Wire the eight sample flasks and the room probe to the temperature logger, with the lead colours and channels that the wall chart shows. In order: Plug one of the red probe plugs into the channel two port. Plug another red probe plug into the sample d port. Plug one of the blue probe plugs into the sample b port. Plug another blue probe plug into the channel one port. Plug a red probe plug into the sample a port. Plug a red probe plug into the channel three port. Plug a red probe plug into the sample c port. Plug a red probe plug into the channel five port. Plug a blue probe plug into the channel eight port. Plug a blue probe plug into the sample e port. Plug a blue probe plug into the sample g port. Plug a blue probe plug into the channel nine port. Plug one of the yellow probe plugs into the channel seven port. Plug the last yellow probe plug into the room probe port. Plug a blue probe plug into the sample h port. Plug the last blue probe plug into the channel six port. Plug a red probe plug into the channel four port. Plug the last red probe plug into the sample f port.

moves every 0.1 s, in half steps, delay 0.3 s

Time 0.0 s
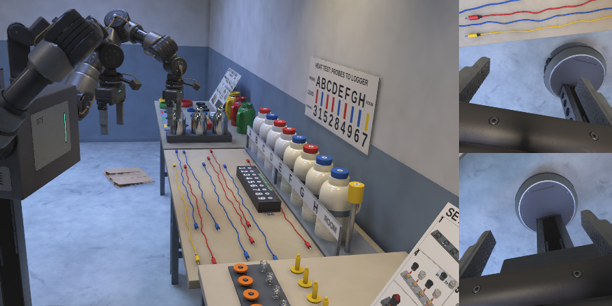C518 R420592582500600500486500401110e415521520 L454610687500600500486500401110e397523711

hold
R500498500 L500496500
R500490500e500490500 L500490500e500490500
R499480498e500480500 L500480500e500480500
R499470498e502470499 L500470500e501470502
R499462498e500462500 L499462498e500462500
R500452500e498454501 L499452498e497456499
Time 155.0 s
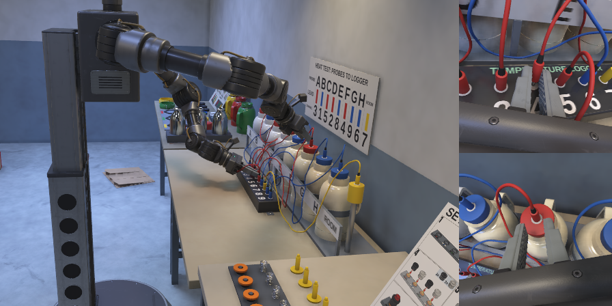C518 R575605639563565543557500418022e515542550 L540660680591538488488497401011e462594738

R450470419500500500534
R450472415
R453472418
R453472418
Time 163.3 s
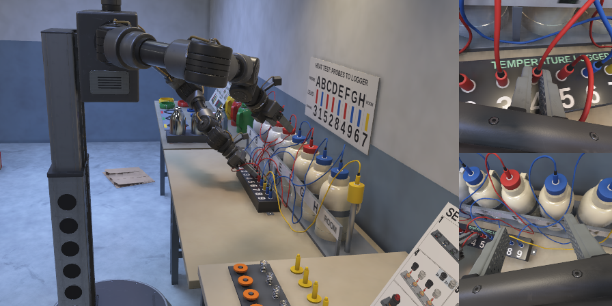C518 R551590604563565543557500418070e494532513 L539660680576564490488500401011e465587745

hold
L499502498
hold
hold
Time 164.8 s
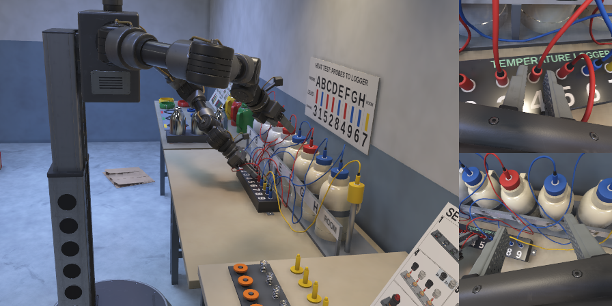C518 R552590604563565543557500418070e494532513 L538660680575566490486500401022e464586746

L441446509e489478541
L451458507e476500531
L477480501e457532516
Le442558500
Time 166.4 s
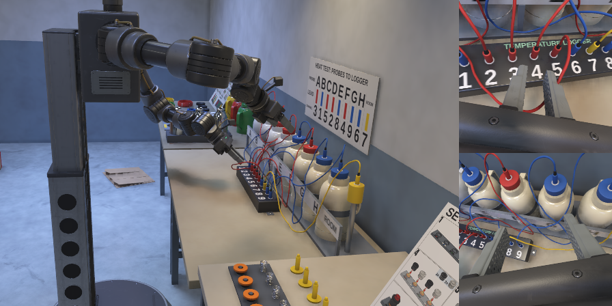C518 R552590604563565543557500418070e494532513 L524648682575566489486500401022e424615738

Le453526407
Le461518404
L496498502500498500540e464512402
L474480500500498500540e459508437
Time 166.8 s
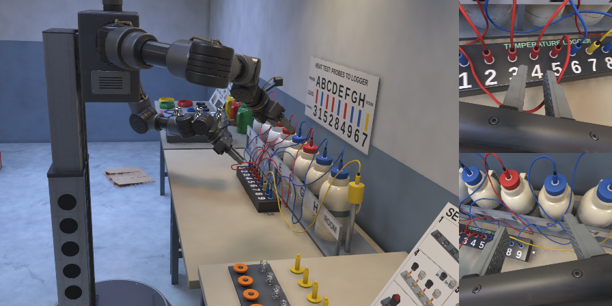C518 R552590604563565543557500418070e494532513 L524648682575566489486500401022e413622720

L446460500500498500540e453504480
L429452495500500500540
L422452489500500500532
L425454485
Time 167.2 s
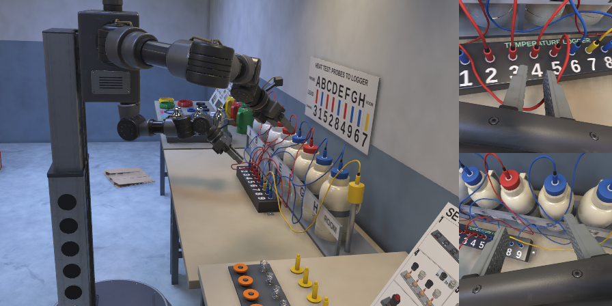C518 R552590604562565543557500418070e494532513 L520645682575566490487500401030e404624707

L429456484
L445468486
L461482490
L481492497
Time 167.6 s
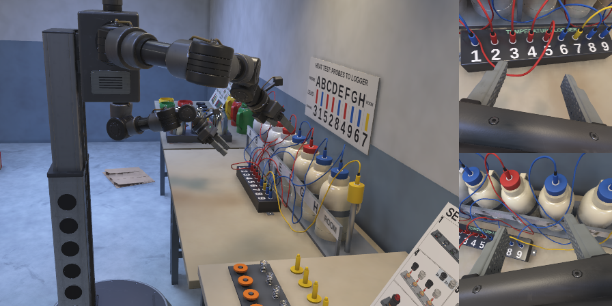C518 R552590604563565543557500418070e494532513 L504635680575566490487500401070e395624704

L496498500
hold
hold
hold
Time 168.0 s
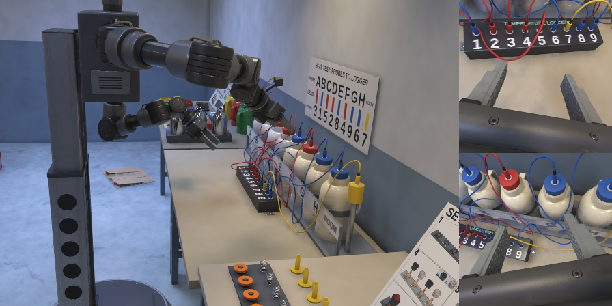C518 R552590604563565543557500418070e494532513 L497631679575566490487500401070e391623697

hold
hold
hold
hold
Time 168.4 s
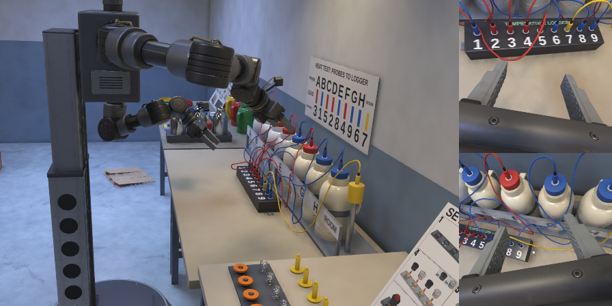C518 R552590604563565543557500418070e494532513 L497631679575566490487500401070e392623697

hold
hold
hold
hold
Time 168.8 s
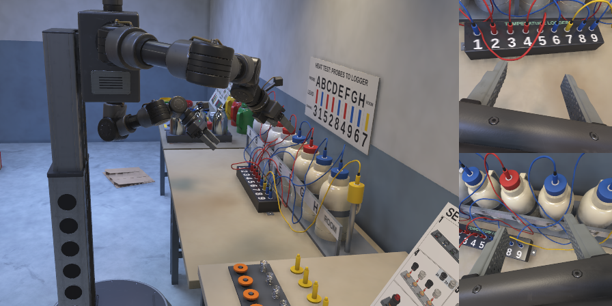C518 R552590604563565543557500418070e494532513 L497631679575566490487500401070e392623697

hold
hold
hold
hold
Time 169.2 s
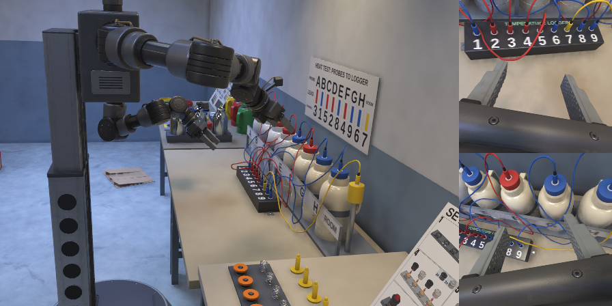C518 R552590604563565543557500418070e494532513 L497631679575566490487500401070e392623697

done
